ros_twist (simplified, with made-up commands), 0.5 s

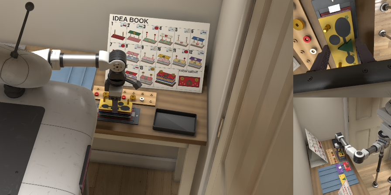R 642 -220 60, 0 0 -100, -100 0 0, 57. Base. Camera -738 -356 1434, 72 1 -69, 8 -99 7

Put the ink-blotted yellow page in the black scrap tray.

twist: {linear: {x: -0.003, y: -0.029, z: 0.079}, angular: {x: 0.00, y: 0.00, z: 0.00}}
gripper: {position: 0.050}
cmd_vel: {linear: {x: 0.000, y: 0.000}, angular: {z: 0.000}}
